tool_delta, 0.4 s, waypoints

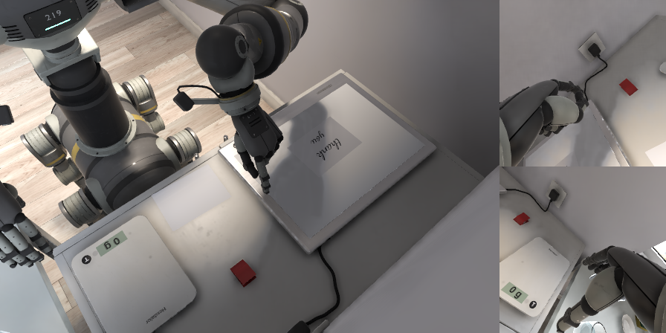R -332 510 208, 0 100 0, 62 0 -79, 81, tips 13 -10 103, 18 89 104, 3 90 105, -11 90 102, -24 88 86. L 2 533 334, -4 100 5, -62 -7 78, 0, tips 28 -66 79, 24 -92 102, 4 -34 54, -8 -31 50, -18 -32 46. Camera 725, 0 85 52, 100 0 0

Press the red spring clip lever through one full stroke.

R500500500500500500500 L573443602494500500500t500500501i500500500m500500500r499500500l501500501
